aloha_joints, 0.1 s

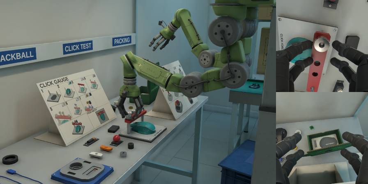R joints 22 0 76 69 58 -129 127, 603 -352 365, 67 -6 -74, -9 -100 0, 74, tips 18 -45 146, 18 45 147, -18 45 147, -18 -45 147. L joints 0 -17 75 53 56 -143 -115, 491 200 101, -1 0 -100, 99 15 -1, 35, tips 19 26 147, 18 -25 147, -18 -25 147, -18 25 146. Torso joints 716. Base. Camera -142 1380 562, 43 -86 -25, -89 -45 1
[0.006, -0.297, 1.301, 0.920, 0.985, -2.501, -2.013, 0.28, 0.019, 0.026, 0.147, 0.018, -0.025, 0.147, -0.018, -0.025, 0.147, -0.018, 0.025, 0.146, 0.377, -0.001, 1.320, 1.197, 1.012, -2.258, 2.211, 0.59, 0.018, -0.045, 0.146, 0.018, 0.045, 0.147, -0.018, 0.045, 0.147, -0.018, -0.045, 0.147, 0.716, 0.000, 0.000, 0.000]

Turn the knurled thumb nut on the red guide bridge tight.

[0.018, -0.294, 1.358, 0.826, 0.928, -2.418, -1.581, 0.28, 0.019, 0.025, 0.147, 0.018, -0.025, 0.147, -0.018, -0.025, 0.147, -0.018, 0.025, 0.147, 0.377, -0.003, 1.319, 1.199, 1.011, -2.256, 2.210, 0.59, 0.018, -0.045, 0.146, 0.018, 0.045, 0.147, -0.018, 0.045, 0.147, -0.018, -0.045, 0.147, 0.717, 0.000, 0.000, 0.000]
